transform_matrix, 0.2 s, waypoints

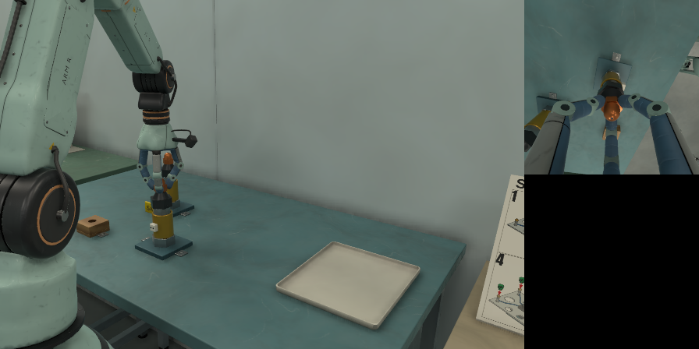R 397 150 1013, 0 0 -100, -93 38 0, 23, tips 0 -19 146, 17 10 146, -17 10 146. Base. Camera -324 -554 1349, 82 48 -30, 51 -86 1
matrix: -0.376 -0.927 -0.003 0.397 -0.927 0.376 0.003 0.150 -0.001 0.003 -1.000 1.013; gripper: 0.023; thumb: 0.000 -0.019 0.146; index: 0.017 0.010 0.146; middle: -0.017 0.010 0.146
base: 0.000 0.000 0.000

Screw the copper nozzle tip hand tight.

matrix: -0.557 -0.831 -0.002 0.397 -0.831 0.557 0.003 0.150 -0.001 0.003 -1.000 1.014; gripper: 0.007; thumb: 0.000 -0.004 0.139; index: -0.001 0.000 0.136; middle: 0.001 0.000 0.135
